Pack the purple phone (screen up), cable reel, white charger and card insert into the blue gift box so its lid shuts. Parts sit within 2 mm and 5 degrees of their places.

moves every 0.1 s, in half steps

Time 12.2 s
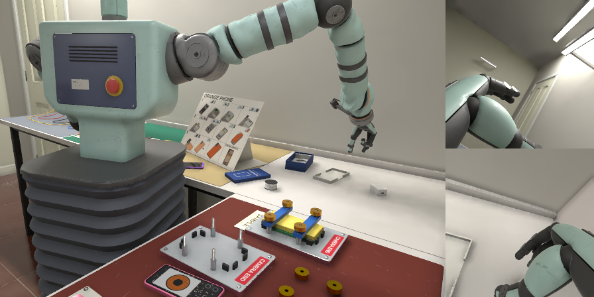C516 R608566489487597518594506532028t513511605i513565605m505536562e554471435 L384475601509489599590544497081t513510603i518411604m503411605e369555537

R550542450476516482500
R540540456479514484500
R528534465483512489500
R519526474487510491500
R509512484
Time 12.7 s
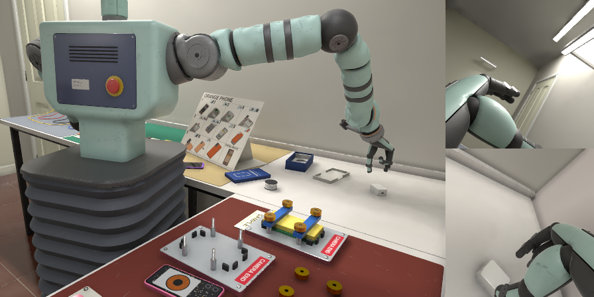C516 R618577478500600501598500520028t513511605i513567605m505536563e558483433 L384475601509489599590544497081t513510603i518411604m503411605e369555537

hold
R498496499
hold
R498498499
R500512500500510500500
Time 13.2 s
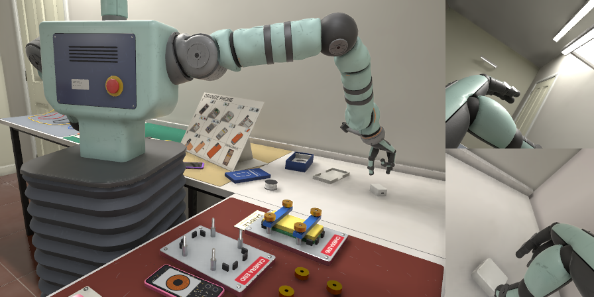C516 R619579477501600500598499518028t513511605i513567605m505536563e558484433 L384476601509489599590544497081t513510603i518411604m503411605e369555537

R502530501500518500500
R502538501501514498500
R500536500
R498528499
R497520501
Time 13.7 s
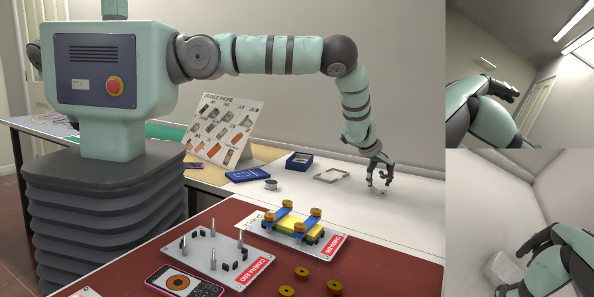C516 R620589477501600500599499510028t513511605i513567605m505536563e559495432 L384476601509489599590544497081t513510603i518411604m503411605e369555537

R497510501
R498504499
R498500499
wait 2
Rt500501500i500498500
Rt500504500i500495500
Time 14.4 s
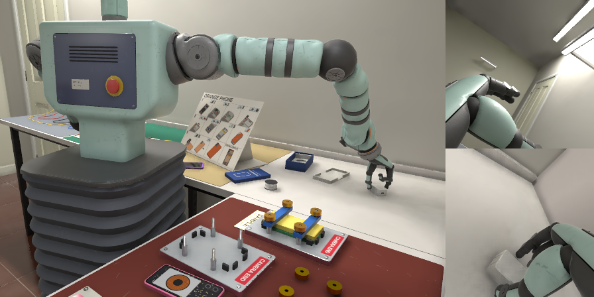C516 R620590478501600501599499510027t513511605i513566605m505536563e559498432 L384476601509489599590544497081t513510603i518411604m503411605e369555537

hold
Rt500505500i500495500
Rt500505500i500495500
Ri499495500
Rt499505500i499495500m500501500
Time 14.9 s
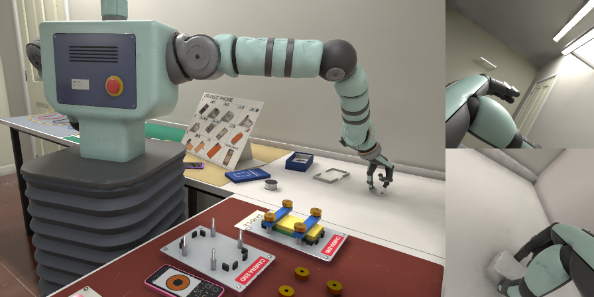C516 R620590478501600500599499510018t513517605i513560605m505536562e559498432 L384476601509489599590544497081t513510603i518411604m503411605e369555537

Rt500505500i500495500
Rt500503499i501497499
Rt501508498i502492498m500500498
Rt501513496i502487496m500500497
Rt501514497
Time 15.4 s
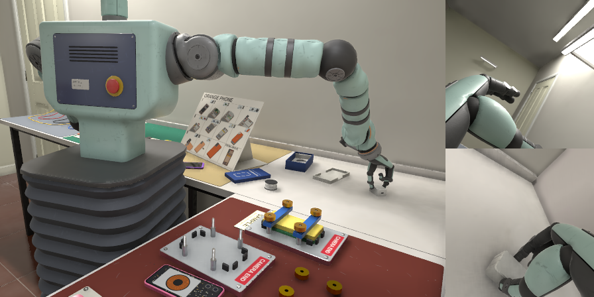C516 R620590478501600500599499510015t513519604i514558605m505537560e559498432 L384476601509489599590544497081t513510603i518411604m503411605e369555537

Ri501486496m500500497
R496492498m500500497
R496488498
R496478498m500500497
R498468499500498500500
